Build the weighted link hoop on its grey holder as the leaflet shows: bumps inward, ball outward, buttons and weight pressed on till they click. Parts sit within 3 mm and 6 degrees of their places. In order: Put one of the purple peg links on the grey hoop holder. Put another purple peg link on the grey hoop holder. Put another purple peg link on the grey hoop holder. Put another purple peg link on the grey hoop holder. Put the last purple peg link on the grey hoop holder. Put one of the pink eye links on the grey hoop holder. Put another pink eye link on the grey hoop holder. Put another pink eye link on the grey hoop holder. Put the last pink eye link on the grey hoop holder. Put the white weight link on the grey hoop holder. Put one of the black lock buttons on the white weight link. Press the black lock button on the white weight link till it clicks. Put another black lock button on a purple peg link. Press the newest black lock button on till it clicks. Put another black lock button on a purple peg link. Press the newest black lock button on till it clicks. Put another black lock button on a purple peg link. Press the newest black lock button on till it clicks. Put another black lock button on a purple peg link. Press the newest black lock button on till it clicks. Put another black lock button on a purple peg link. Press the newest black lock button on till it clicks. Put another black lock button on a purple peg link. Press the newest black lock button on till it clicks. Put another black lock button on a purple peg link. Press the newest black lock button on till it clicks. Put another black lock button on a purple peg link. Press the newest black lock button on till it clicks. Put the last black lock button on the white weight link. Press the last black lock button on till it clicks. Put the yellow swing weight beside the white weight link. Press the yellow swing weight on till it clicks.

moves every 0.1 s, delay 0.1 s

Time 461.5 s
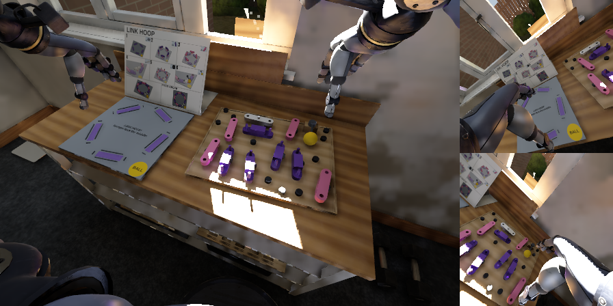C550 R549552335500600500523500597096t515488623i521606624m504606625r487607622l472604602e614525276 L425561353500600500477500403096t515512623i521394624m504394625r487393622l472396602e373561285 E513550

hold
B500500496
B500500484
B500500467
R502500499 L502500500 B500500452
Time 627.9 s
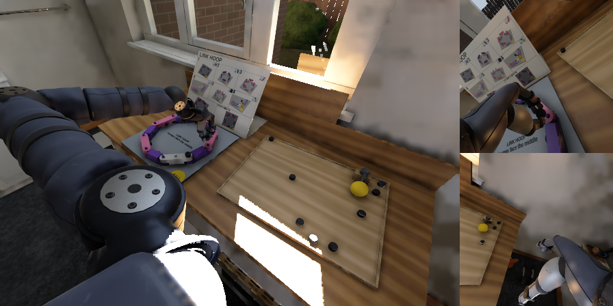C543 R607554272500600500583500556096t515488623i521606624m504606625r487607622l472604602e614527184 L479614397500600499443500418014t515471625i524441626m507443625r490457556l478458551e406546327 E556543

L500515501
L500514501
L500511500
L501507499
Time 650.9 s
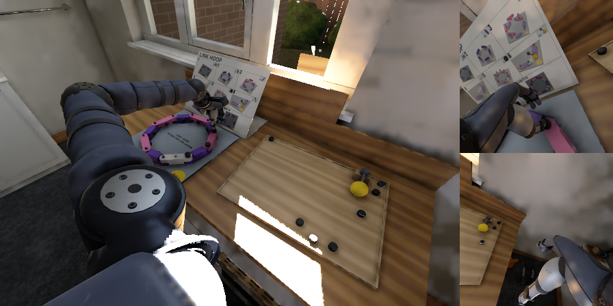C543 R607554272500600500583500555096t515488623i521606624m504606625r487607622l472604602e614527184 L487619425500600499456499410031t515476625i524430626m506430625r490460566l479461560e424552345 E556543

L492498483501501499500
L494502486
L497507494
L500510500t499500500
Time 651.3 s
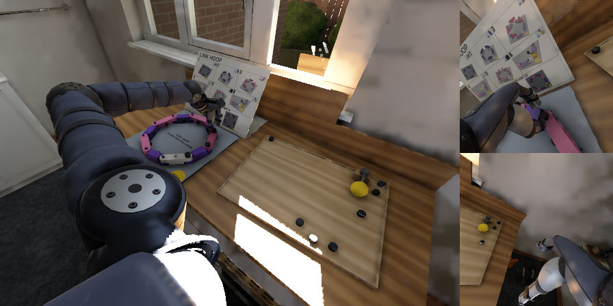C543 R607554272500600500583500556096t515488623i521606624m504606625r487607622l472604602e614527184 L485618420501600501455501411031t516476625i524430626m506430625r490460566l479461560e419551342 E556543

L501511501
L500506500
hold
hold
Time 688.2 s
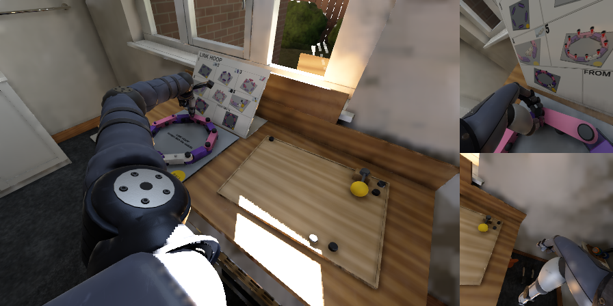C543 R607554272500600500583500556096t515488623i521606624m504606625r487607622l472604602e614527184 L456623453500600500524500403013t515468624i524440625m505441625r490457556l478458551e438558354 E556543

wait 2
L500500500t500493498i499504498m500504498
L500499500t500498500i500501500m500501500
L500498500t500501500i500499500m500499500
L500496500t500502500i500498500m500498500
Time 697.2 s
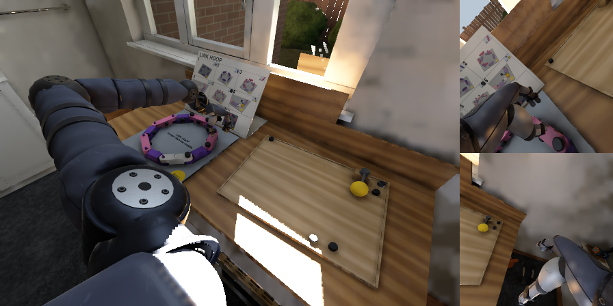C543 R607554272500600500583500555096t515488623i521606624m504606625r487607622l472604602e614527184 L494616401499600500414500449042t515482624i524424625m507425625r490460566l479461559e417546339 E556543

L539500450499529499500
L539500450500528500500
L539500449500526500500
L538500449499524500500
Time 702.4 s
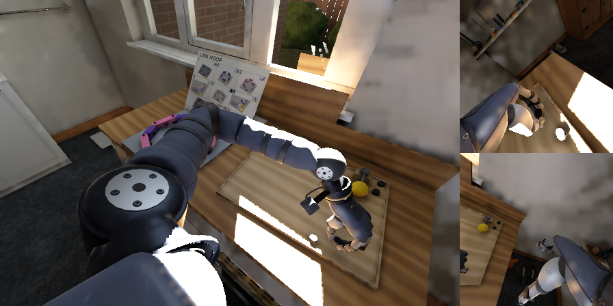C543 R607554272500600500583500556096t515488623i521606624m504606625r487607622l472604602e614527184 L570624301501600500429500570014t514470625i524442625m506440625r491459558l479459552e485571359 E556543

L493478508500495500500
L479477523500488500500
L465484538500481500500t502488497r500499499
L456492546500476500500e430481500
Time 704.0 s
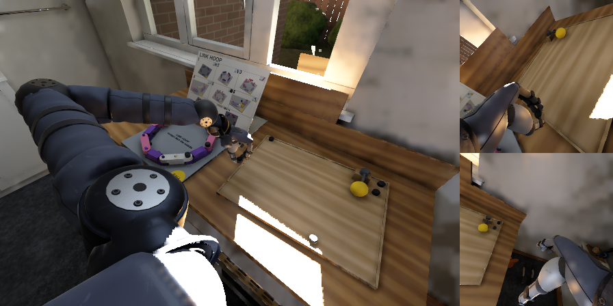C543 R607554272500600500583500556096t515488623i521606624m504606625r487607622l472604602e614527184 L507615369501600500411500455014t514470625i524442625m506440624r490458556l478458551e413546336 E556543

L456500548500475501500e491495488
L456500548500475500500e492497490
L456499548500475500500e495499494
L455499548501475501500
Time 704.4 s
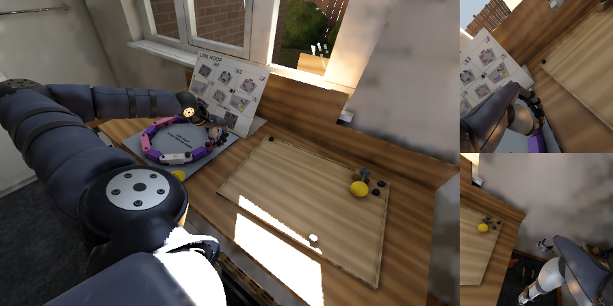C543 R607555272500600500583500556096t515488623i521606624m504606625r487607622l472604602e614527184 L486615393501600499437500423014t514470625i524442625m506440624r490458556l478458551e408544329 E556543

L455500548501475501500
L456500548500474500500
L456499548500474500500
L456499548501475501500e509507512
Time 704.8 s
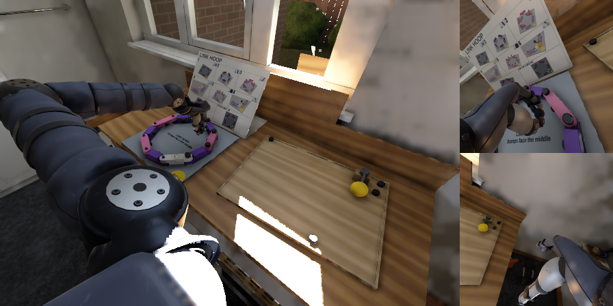C543 R607555272500600500583500555096t515488623i521606624m504606625r487607622l472604602e614527184 L469615411501600499466499406013t514469625i524442625m506440624r490458556l478458551e409544330 E556543

L456499548501475501500
L456499548500475501500
L456500548500475501500
L457500549501475501500
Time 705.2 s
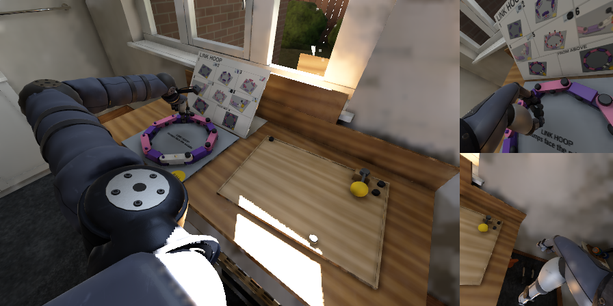C543 R607555272500600500583500556096t515488623i521606624m504606625r487607622l472604602e614527184 L450615431500600499502499400013t514469624i524442625m506440624r490458556l478458551e414547336 E556543

L459500547501476501500
L468500537501481501500
L479500524501487501500
L491499511
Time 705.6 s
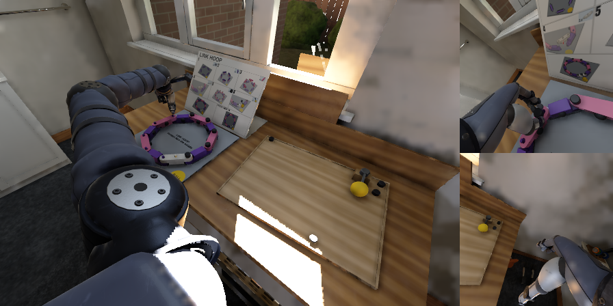C543 R607555272500600500583500555096t515488623i521606624m504606625r487607622l472604602e614527184 L434615449500600499533499405013t514469624i524442625m506440624r490458556l478458551e426552347 E556543

L498499504500498500500i498507498m501503500r500499499
hold
hold
L501500500501500501500m500505498
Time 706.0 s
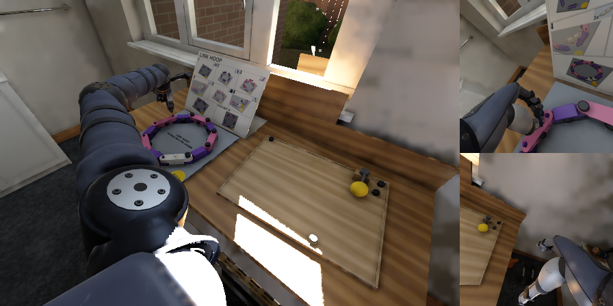C543 R607555272500600500583500555096t515488623i521606624m504606625r487607622l472604602e614527184 L433615451500600499536499407013t514469624i524442626m506439626r490457556l478458551e430554349 E556543

hold
hold
L501507500
L501514500500500499500
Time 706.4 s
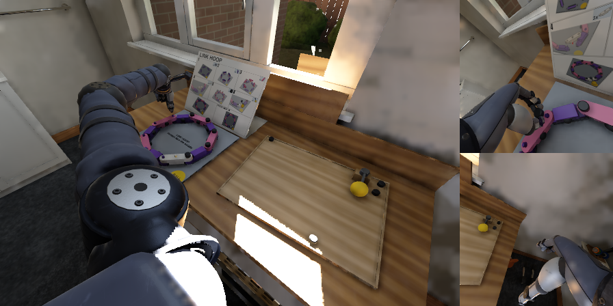C543 R607555272500600500583500555096t515488623i521606624m504606625r487607622l472604602e614527184 L433615451500600500536500407013t514469624i524442626m506440625r490457556l478458551e430554349 E556543

L501515500
L500511500
L501507500
L500504500
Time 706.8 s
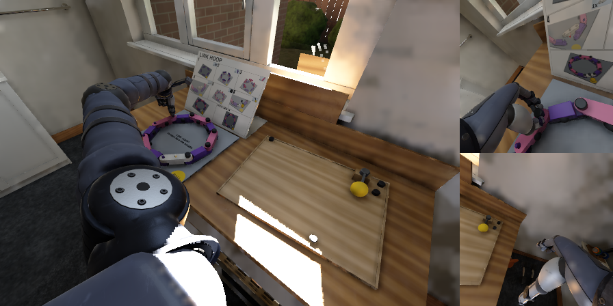C543 R607555272500600500583500556096t515488623i521606624m504606625r487607622l472604602e614527184 L433621451501600500536500407013t514469624i524442626m506440625r490457556l478458551e431555350 E556543

L500504499
L500505499
L500505500
hold
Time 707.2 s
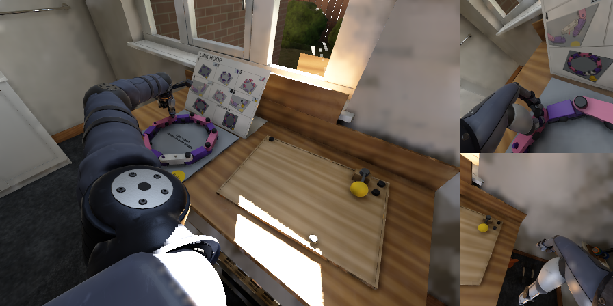C543 R607555272500600500583500556096t515488623i521606624m504606625r487607622l472604602e614527184 L433622451501600500536500407013t514469624i524442626m506440625r490457556l478458551e431555350 E556543

L500501500
hold
hold
Lt501494499i499503499m500502499
L500499500t500499500i500501500m500501500
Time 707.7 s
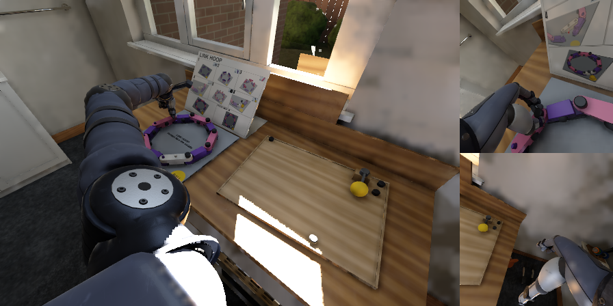C543 R607555272500600500583500555096t515488623i521606624m504606625r487607622l472604602e614527184 L433623451501600500536500407013t514469624i524442626m506440625r490457556l478458551e431555350 E556543

L500498500t500501500i500498500m500498500
L500496500t500503500i500497500m500497500
L500493499t500504500i500496500m500496500
L500490499t501507500i500490500m500492500r500501502l500501501
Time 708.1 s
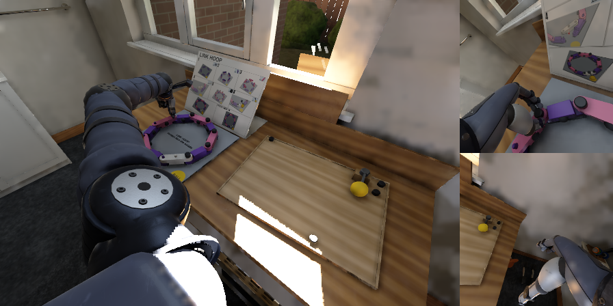C543 R607555272500600500583500555096t515488623i521606624m504606625r487607622l472604602e614527184 L433622451500600500536500407019t514472625i524439626m506437626r490457556l478458551e431555350 E556543

L500489500t501504500r500503503l501503503
L500491502r500502506l501502505
L496495511r500501504l500501503
L492499518499501501500l500500502
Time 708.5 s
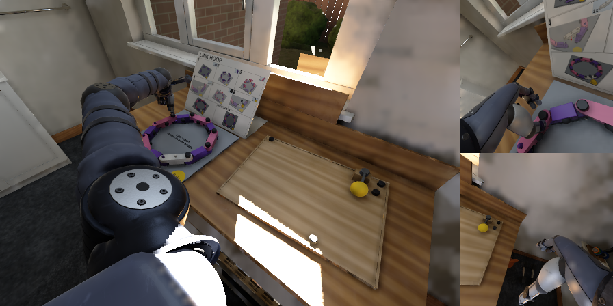C543 R607555272500600500583500555096t515488623i521606624m504606625r487607622l472604602e614527184 L433618452501600500536500407032t515476625i524430626m506430626r490460560l479461555e430554350 E556543

L494503514r500500502l500500502
L498505505
L499504500r500500502l501500502
L499502500r500500502
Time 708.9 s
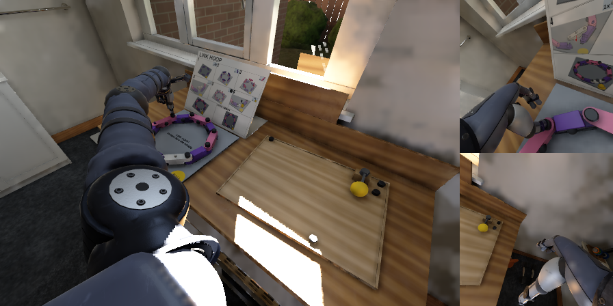C543 R607555272500600500583500556096t515488623i521606624m504606625r487607622l472604602e614527184 L431619456500600499535499407032t515476625i524430626m506430626r490460563l479461557e439558354 E556543

L500502500r500500502l500500502
Lr500500502
Ll500500501
hold
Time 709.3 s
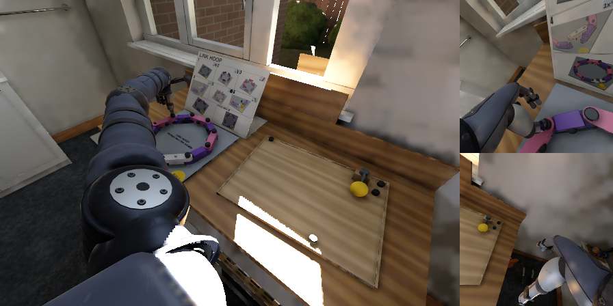C543 R607555272500600500583500556096t515488623i521606624m504606625r487607622l472604602e614527184 L431619456500600499535499407032t515476625i524430626m506430626r490460566l478461559e439558354 E556543

Lt500500499
hold
hold
hold
L500503500
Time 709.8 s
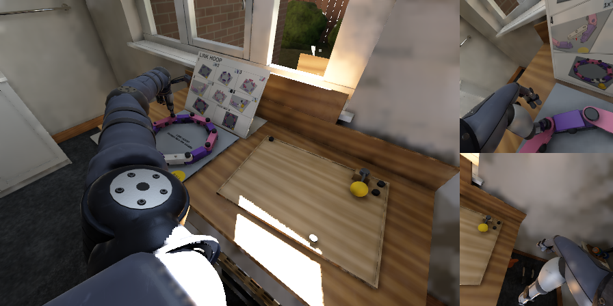C543 R607555272500600500583500555096t515488623i521606624m504606625r487607622l472604602e614527184 L431619456500600499535499407032t515476624i524430626m506430626r490460566l479461559e440558354 E556543

L500506500
L500508501
L500509501t500500501
hold
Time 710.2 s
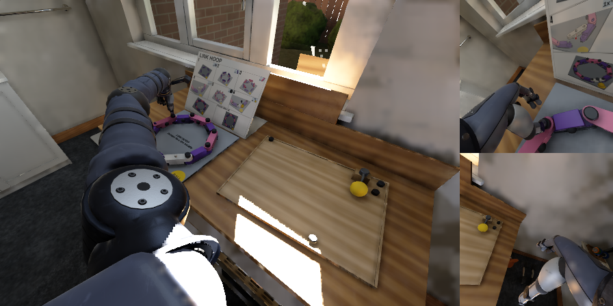C543 R607555272500600500583500555096t515488623i521606624m504606625r487607622l472604602e613527185 L431620457500600499536499407031t515476623i524430626m506430626r490460566l479461559e440559355 E556543

L500508502
L500505503
L500502502t500503501
L500501502
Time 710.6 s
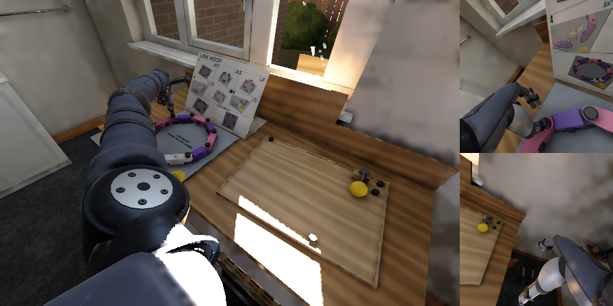C543 R607555272500600500583500556096t515488623i521606624m504606625r487607622l472604602e614527184 L431620457500600499536499407031t515475624i524430626m506430626r490460566l479461559e440559355 E556543

hold
Lt500502501
hold
hold
hold
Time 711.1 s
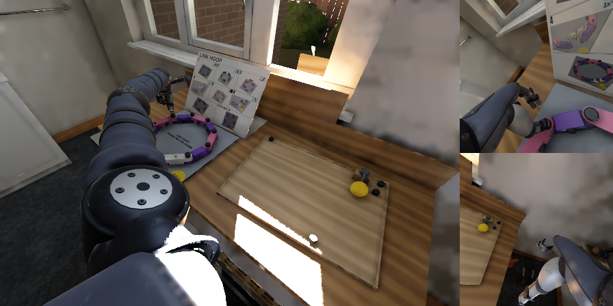C543 R607555272500600500583500555096t515488623i521606624m504606625r487607622l472604602e614527184 L431619457500600499535499406031t515476625i524430626m506430626r490460566l479461559e440558355 E556543

L500498500
L500495499
L504495490501499500500t500501500
L508497481t500499499
L506502484500500499500
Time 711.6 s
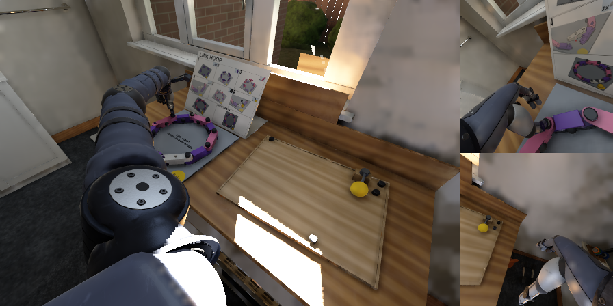C543 R607555272500600500583500555096t515488623i521606624m504606625r487607622l472604602e614527184 L432618455500600500536500407033t515478625i524430626m506430626r490460566l479461559e436556352 E556543

L502507494
L501511500
L501511501500500500500
L500506499
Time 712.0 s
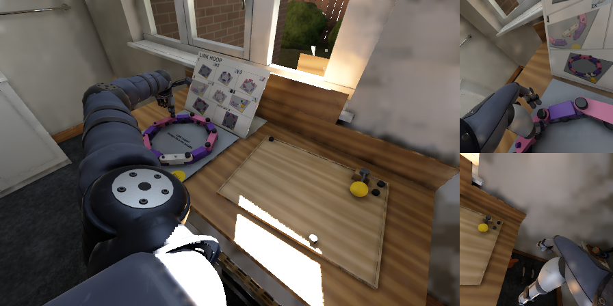C543 R607555272500600500583500556096t515488623i521606624m504606625r487607622l472604602e614527184 L433621451500600500536500407032t515476624i524430626m506430626r490460566l479461559e431555350 E556543

hold
hold
hold
L500501501t500496500i499506500m500505500
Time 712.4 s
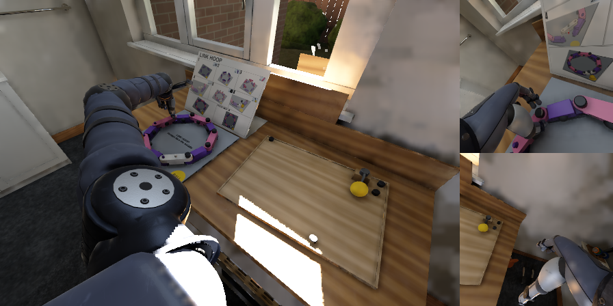C543 R607555272500600500583500556096t515488623i521606624m504606625r487607622l472604602e614527184 L433622451500600500536500407032t515476624i524430626m506430626r490460566l479461559e431555350 E556543

Lt500495500i499507500m500506500
Li500507500m500506500
Lt500496500i500507499m500506499
L500500500t500496500i500507499m500506499
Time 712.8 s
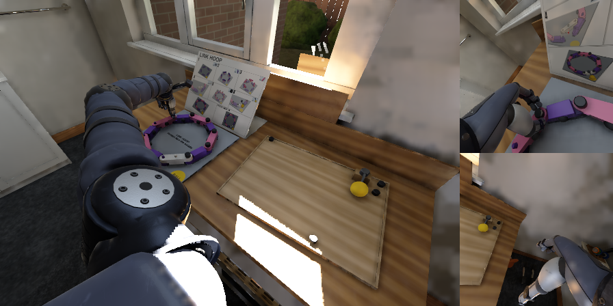C543 R607555272500600500583500555096t515488623i521606624m504606625r487607622l472604602e614527184 L433623451500600500536500407021t515472624i524436626m506435626r490460566l479461559e431555350 E556543

Lt500496500i500506500m500503500
Lt500497499i500501499m500501499
Lt501492497i499503498m500503498r500500498l500500498
Lt501488497i498505498m499505498r500500497l501500497
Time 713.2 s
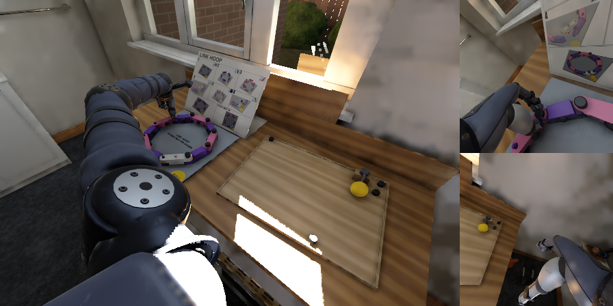C543 R607555272500600500583500555096t515488623i521606624m504606625r487607622l472604602e614527184 L433622451500600500536500407017t515471625i524440626m507438625r490460566l479461559e431555350 E556543

Lt501489497r500500497
Li499506498r500500497l501499497
Lm500505498r500500497
Lr500500497l500500498
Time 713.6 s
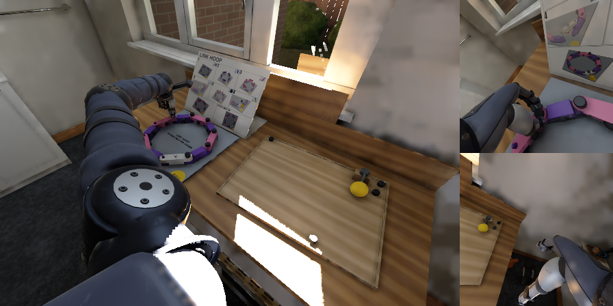C543 R607555272500600500583500555096t515488623i521606624m504606625r487607622l472604602e614527184 L433623451500600500536500407015t515469624i524441625m506439625r490460562l479460555e431555350 E556543

Lr500500497l500500498
hold
L500498500r500499498l500499498
L500497499
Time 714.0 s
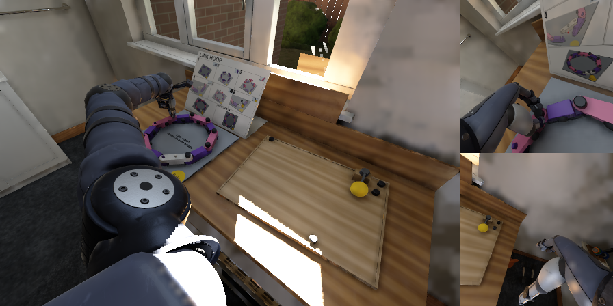C543 R607555272500600500583500555096t515488623i521606624m504606625r487607622l472604602e614527184 L433623451500600500536500407015t515469624i524441625m506439625r490460558l479460553e431555350 E556543

L500497499
Lr499499499l500499499
hold
hold
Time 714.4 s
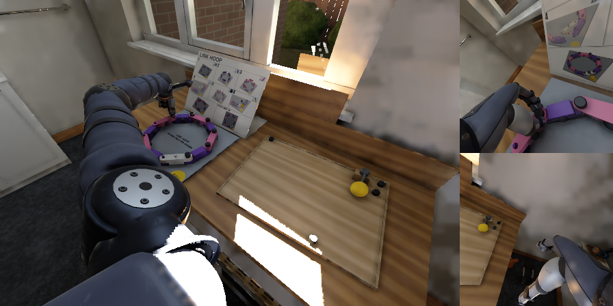C543 R607555272500600500583500555096t515488623i521606624m504606625r487607622l472604602e614527184 L433622451500600500536500407015t515469624i524441625m506439625r490458557l478459551e431555350 E556543

Lr500499499
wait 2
L500501500t500495499i499503499m500503499
L500502500t500501500i500501500m500501500
L500500500t500501500i500498500m500498500
L500496500t500502500i500497500m500497500
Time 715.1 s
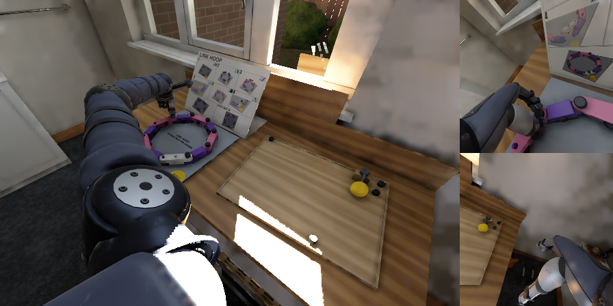C543 R607555272500600500583500556096t515488623i521606624m504606625r487607622l472604602e614527184 L433623451500600500536500407017t515471624i524440625m506438625r490458556l478459551e431555350 E556543

L500489500t500503500i500496500m500496500
L502482497500502500500t500507500i500490500m500492500r500501502l500501501
L511485487500510500500t500509500i500487500m500489500r500503503l501503503
L521491476500520500500r500502506l501502505e470488480
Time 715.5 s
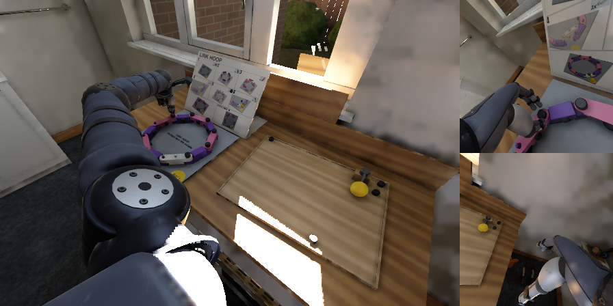C543 R607555272500600500583500555096t515488623i521606624m504606625r487607622l472604602e614527184 L433618451500600500535500406026t515475624i524435625m506433625r490458557l478459551e430554349 E556543

L528497466500527500500t500504500l500501503e468489476
L534499460500531500500l500500502e470490475
L537500457499534500500r500500502l500500502
L538501456499534499500r500500502
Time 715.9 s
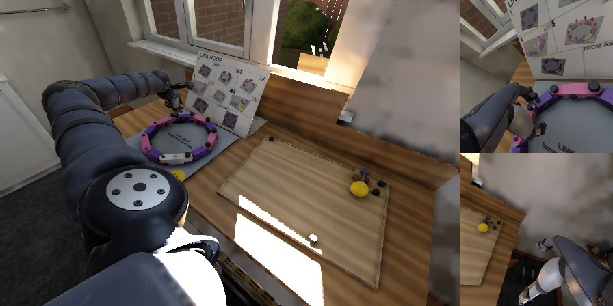C543 R607554272500600500583500556096t515488623i521606624m504606625r487607622l472604602e614527184 L444616438499600500500500400042t515481624i524425625m506425625r490460562l478461556e417549340 E556543

L539501455499534499500r500500502l501500502
L540500454499534499500r500500502
L542500453499533499500r500500502l500500502
L542500452499532499500e491504489
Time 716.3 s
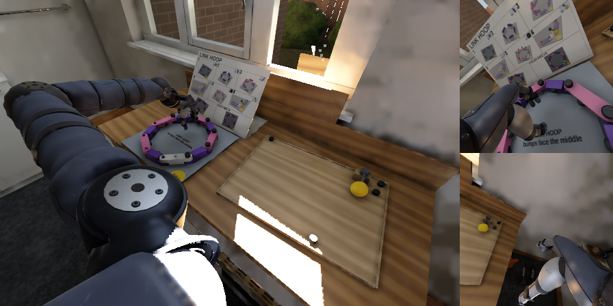C543 R607555272500600500583500556096t515488623i521606624m504606625r487607622l472604602e614527184 L463616416500600500447500415042t515482624i524424625m506425625r490460565l479461558e409546331 E556543

L542500452500531500500e493508492
L542500452500530500500e497507497
L542500452499529499500
L542501452499528499500
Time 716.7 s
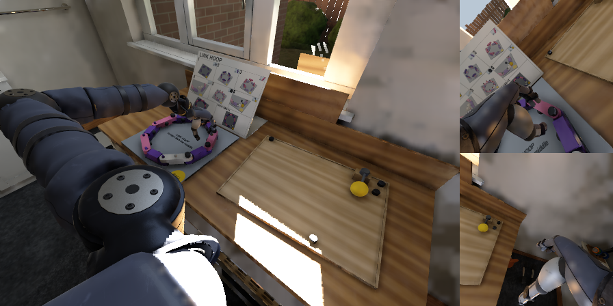C543 R607555272500600500583500556096t515488623i521606624m504606625r487607622l472604602e614527184 L480616396499600501416500446042t515482624i524424625m506425625r490460566l478461560e407549328 E556543

L542501452499527500500
L542500452499526500500
L543500452499524500500
L542500452499523500500e513506516
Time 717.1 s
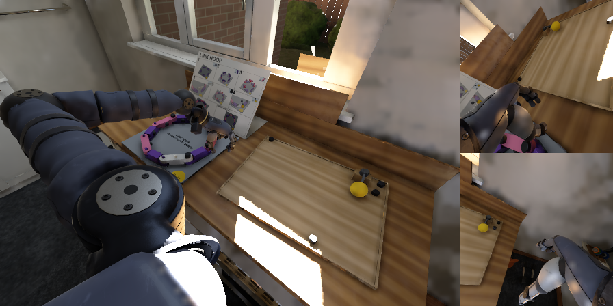C543 R607555272500600500583500555096t515488623i521606624m504606625r487607622l472604602e614527184 L498616376500600500402500482042t515482624i524424625m506425625r490460566l478461560e410549333 E556543

L541500452499522500500
L541500453499520499500
L542500453500518499500
L542500453500518500500
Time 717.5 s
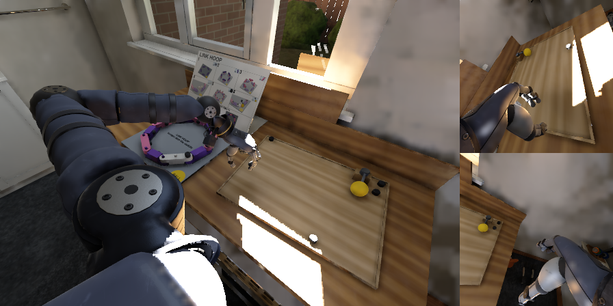C543 R607554272500600500583500555096t515488623i521606624m504606625r487607622l472604602e614527184 L515616355500600500401500513042t515482624i524424625m506425625r490460566l478461560e419551342 E556543

L541500453500517500500
L541500453499515500500
L541500452499514500500
L541500452500513499500
